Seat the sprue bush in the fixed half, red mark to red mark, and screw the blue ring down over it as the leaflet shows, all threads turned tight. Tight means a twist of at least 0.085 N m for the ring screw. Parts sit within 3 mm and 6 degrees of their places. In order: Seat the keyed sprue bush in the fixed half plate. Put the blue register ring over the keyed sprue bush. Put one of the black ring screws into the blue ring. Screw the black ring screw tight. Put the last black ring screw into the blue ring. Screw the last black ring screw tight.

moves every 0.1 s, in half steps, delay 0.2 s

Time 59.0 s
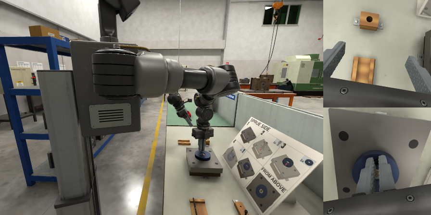C514 R555608438500600500600500506008e553511384 L552589497557582492487500401098e478501547

R500500500500632500500
R500500500500634500500e500520496
R500500500500632500500e500502500
R500500500500632500500e501494498
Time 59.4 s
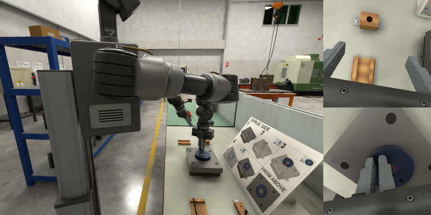C514 R555608438500600500567500425008e554517382 L552589497557582492487500401098e478501547

R500500500500632500500e501498498
R500500500500634500500e500500500
R499500502500634500500e498498504
R499500502500634500500e498498504
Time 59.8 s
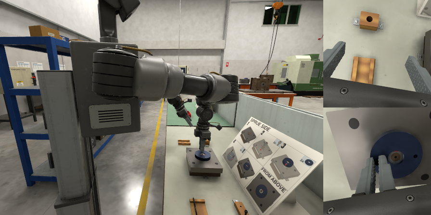C514 R555608438500600500484500401008e554516382 L552589497557582492487499401098e478501547

R499500502500634500500e499500502
R499500502500634500500e500502500
R499500502500636500500e500504496
R499500502500634500500e500502496
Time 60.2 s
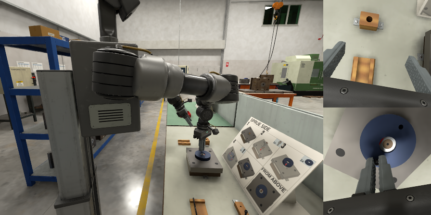C514 R555609438500600500413500451008e554516383 L552589497557582492487500401098e479501547

R499500502500634500500e499498502
R499500502500634500500e499500502
R499500502500634500500e500500496
R499500502500626500510
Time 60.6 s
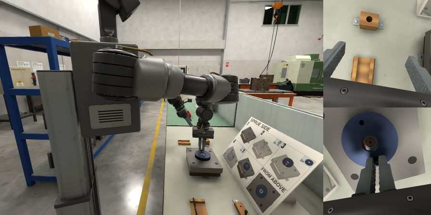C514 R555609438500600500408500538008e554517383 L552589497557582492487500401098e478501547

R499500502500590500508
R499498502502548501500
R501500498
R501500498500504500500
